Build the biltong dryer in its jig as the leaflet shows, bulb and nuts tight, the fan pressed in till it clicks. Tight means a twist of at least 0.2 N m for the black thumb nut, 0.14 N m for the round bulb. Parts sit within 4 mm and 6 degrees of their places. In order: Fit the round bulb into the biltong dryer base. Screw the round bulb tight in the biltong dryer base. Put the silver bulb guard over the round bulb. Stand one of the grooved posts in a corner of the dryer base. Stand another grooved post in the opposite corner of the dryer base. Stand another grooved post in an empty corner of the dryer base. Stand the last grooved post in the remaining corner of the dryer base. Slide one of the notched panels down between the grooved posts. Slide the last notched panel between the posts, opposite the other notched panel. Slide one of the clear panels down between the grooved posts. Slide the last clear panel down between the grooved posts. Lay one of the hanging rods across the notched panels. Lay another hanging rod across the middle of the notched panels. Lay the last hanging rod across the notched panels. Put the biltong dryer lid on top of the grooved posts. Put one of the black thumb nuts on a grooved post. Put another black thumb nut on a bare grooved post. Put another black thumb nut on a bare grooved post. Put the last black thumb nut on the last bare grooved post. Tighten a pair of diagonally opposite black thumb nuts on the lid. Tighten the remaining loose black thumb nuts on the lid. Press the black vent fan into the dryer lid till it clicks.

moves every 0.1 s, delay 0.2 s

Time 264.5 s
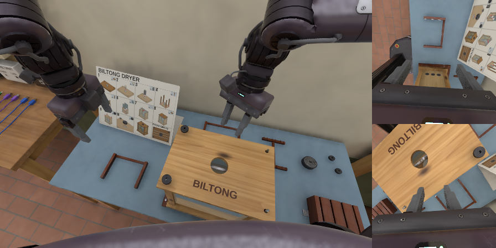C554 R534596321484596478441508580040e600511285 L437594320500600499529500596094e386510268 E496554

R547501523501517496500
R548503520501517496500
R547512516501517495500
R544521512501517495500
R541529508502517496500
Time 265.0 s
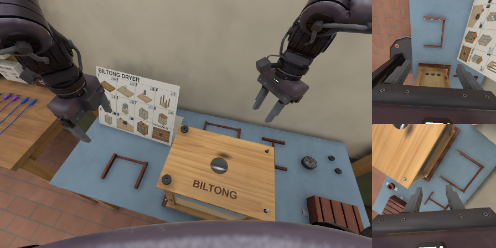C554 R557598332484597484467510594048e607514280 L437594320500600499529500596094e386510268 E496554

R539533506502518496500
R539535505501518496500
R538535505501517496500e512526497
R537536505501516496500e512529497
R537536504501517496500e510528497
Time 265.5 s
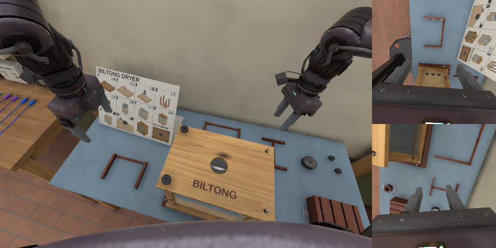C554 R582617337487599491504509599048e616527275 L437594320500600499529500596094e386510268 E496554

R537535504502517496500e507525498
R537535504502517496500e505523499
R537535505501517496500e503521501
R537535505501517496500e500520505
R537535504502517497500e499520504
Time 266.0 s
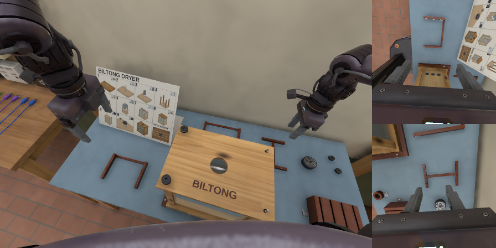C554 R601636339491600496533507594048e620539273 L437594320500600500529500596094e386510268 E496554

R537535504502517497500e498519506
R537535504501517496500e495519512
R536534505501516496500e491515516
R532531504502514497500
R526524503502512497500
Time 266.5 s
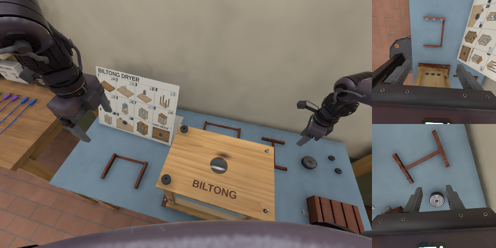C554 R624657342497600499564503576048e618550278 L437594320500600500529500596094e386510268 E496554

R515513501501507498500
hold
hold
hold
hold
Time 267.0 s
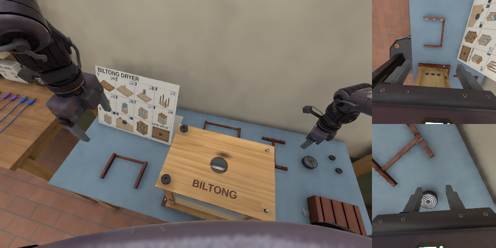C554 R631664343500600500573500569048e616554281 L437593320500600499529500596094e386509267 E496554

hold
R498499499
R497498499
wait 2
R499499499
hold
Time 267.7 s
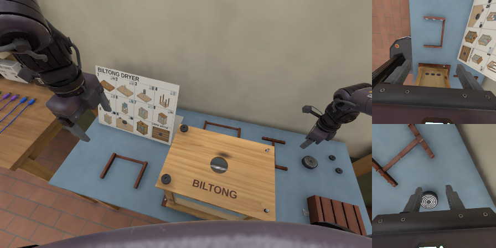C554 R631664343500600500573500569048e616553280 L437593320500600499529500596094e386509268 E496554

B498498500
B492490500
B484478500
B476467500
B470459499
B466454499
